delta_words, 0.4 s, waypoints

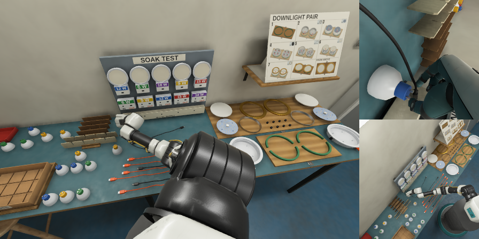R -332 668 635, -6 55 83, -98 15 -17, 12, tips 15 28 124, 15 67 126, 6 43 74, -10 40 66, -21 39 60. Base. Head -69 46. Camera 722, 0 72 69, 100 0 0

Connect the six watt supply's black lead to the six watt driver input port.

R right 26 up 57 near 86 cw 23 open 1t500500500i500500499m500500500r500500500l501500499 B500500500 E501500
